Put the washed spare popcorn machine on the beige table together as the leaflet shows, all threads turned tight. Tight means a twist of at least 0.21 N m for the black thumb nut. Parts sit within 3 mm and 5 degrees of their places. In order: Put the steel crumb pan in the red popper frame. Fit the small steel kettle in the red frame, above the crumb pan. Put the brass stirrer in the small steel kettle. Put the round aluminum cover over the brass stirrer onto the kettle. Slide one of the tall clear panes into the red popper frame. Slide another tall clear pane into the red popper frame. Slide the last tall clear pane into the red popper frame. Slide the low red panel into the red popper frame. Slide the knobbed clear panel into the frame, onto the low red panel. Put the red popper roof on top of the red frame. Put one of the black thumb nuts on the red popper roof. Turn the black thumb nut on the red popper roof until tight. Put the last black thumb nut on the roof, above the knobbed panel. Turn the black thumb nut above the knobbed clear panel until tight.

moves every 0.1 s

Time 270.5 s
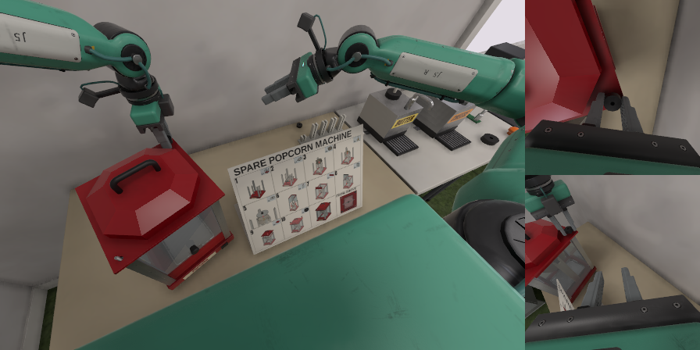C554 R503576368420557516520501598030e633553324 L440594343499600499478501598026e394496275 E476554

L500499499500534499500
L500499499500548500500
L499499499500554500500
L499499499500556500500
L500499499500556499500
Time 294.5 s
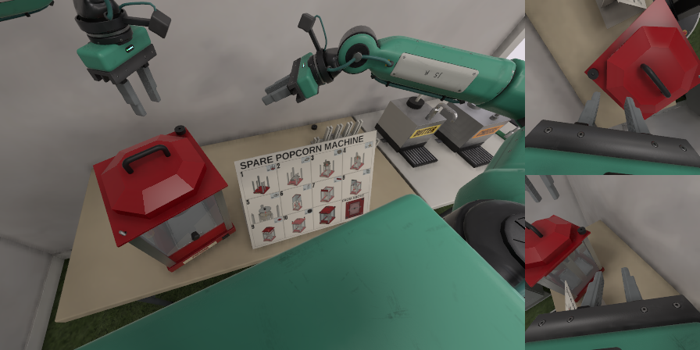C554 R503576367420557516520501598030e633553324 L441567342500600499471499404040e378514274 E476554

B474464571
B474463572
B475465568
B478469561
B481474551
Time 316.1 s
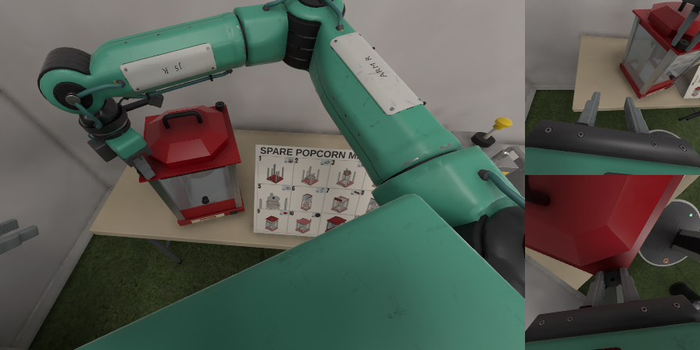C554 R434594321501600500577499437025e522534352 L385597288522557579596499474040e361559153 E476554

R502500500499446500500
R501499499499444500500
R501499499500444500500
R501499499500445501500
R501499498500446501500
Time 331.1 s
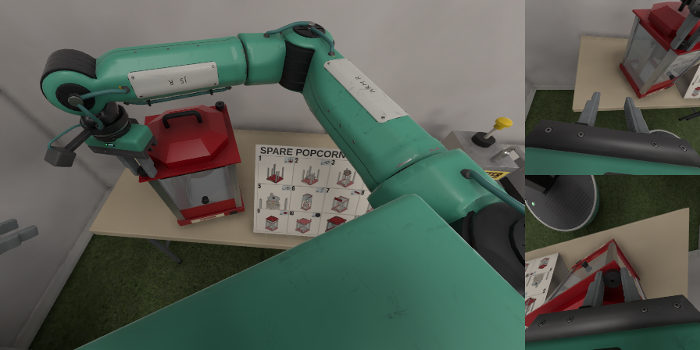C554 R434595321500600500404500526027e521546353 L385596288522557579596499474040e361559153 E476554

R502500500500552499500
R502500500500552500500
R502500500500552499500
R502500500500553499500
R502500500500552500500
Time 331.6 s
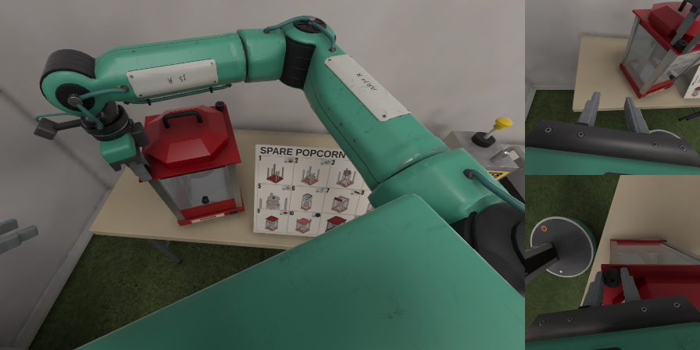C554 R434595321500600500458501591027e521544353 L385596288522557579596499474040e361559153 E476554

R502500500501552500500
R502500500501552499500
R502500500500552499500
R502500500501552499500
R502500500501552500500
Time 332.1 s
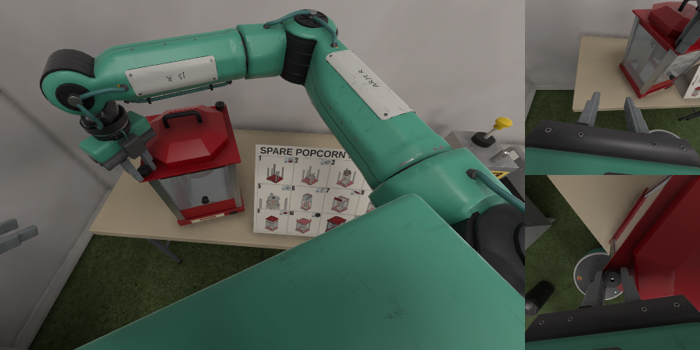C554 R434595321500600499559500580027e521541353 L385596288522557579596499474040e361559153 E476554

R502500500501552500500
R502500500501550499500
R502500500500539499500
R502500500500526499500
R502500500501513499500
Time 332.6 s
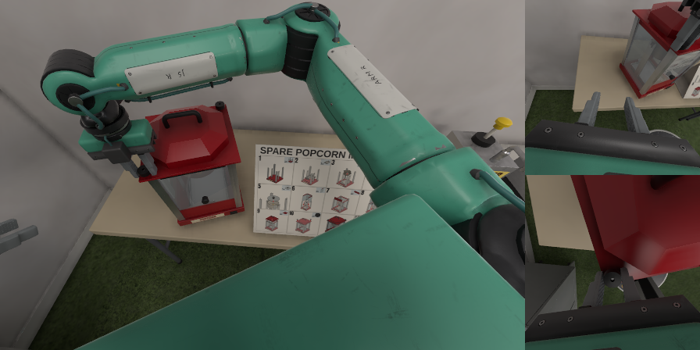C554 R434595321500600499599500516027e521539353 L385596288522557579596499474040e361559153 E476554

hold
hold
R502500500500523500500
R502500500500542500500
R502500500500532500500
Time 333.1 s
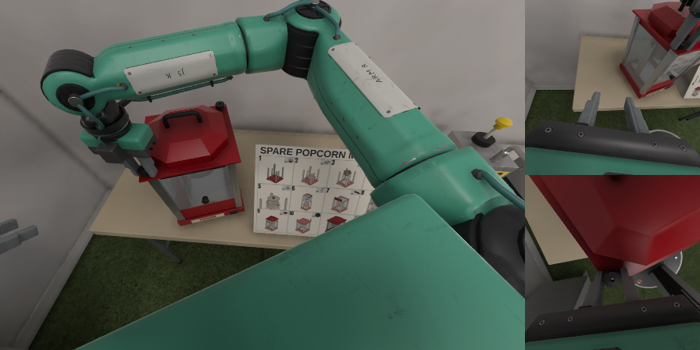C554 R434595321500600500598500481027e522538353 L385596288522557579596499474040e361559153 E476554

hold
hold
hold
R502500500500508499500
R502500500500515499500
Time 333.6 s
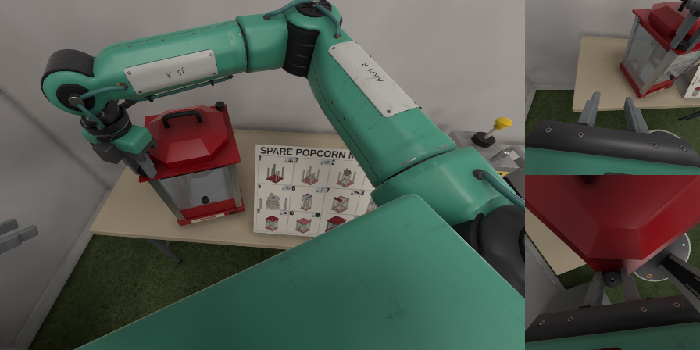C554 R434595321500600500595500470027e522537353 L385596288522557579596499474040e361559153 E476554

R502500500500511500500
R502500500500504500500
hold
hold
R502500500501501500513
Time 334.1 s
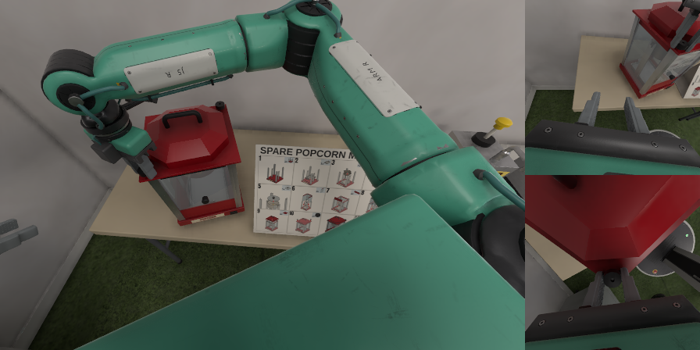C554 R434595321500600499591500459027e522537353 L385596288522557579596499474040e361559153 E476554

hold
hold
hold
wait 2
R501490499
R500481499
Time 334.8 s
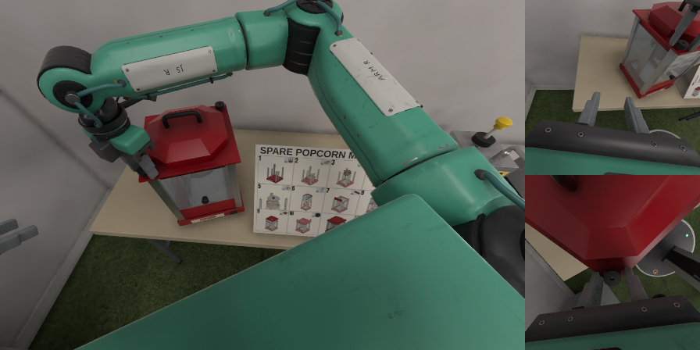C554 R434592321500600500591500458040e522536352 L385596288522558579596499474040e361559153 E476554

R501475496
R503475492500500500540
R506480485500500500540
R509488476500500500540
R512493466500500500540
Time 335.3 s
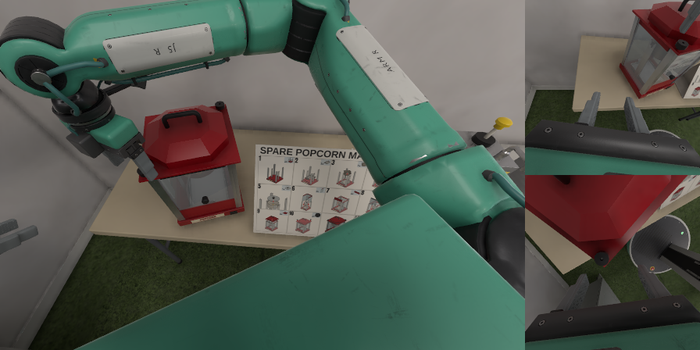C554 R437583313500600500591500458091e521530351 L385596288522557579596499474040e361559153 E476554

R514494458500500500529
R516495454
R517495454
R516495454
R516495456
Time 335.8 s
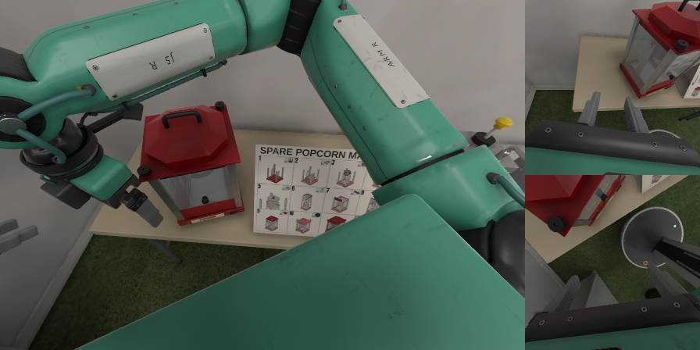C554 R444581289500600501591500458110e517525347 L385596288522557579596499474040e360559153 E476554

R514496461
R512496468
R507498481
R503499494
hold
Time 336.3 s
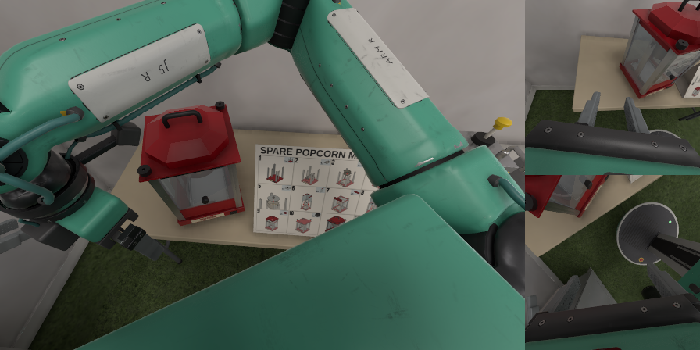C554 R448580278500600500591500458110e512522344 L385596288522557579596499474040e361559153 E476554

hold
hold
hold
hold
hold
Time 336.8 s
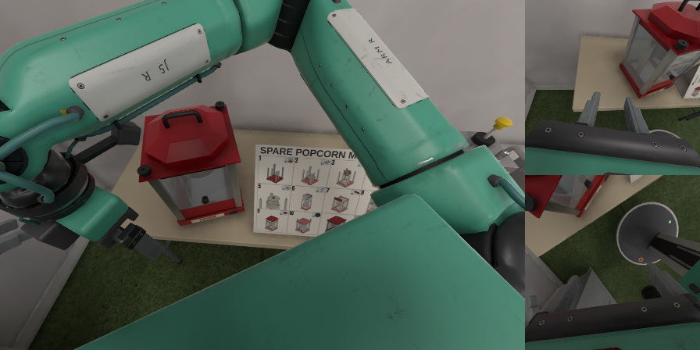C554 R448580278500600500591500458110e512522344 L385596288522557579596499474040e360559153 E476554

hold
hold
hold
hold
hold
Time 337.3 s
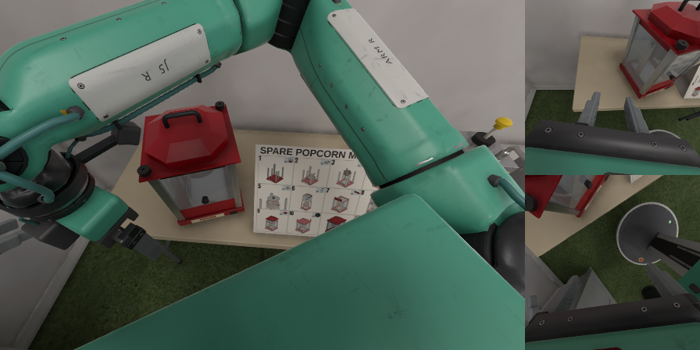C554 R448580278500600500591500458110e512522344 L385596288522557579596499474040e360559153 E476554

done
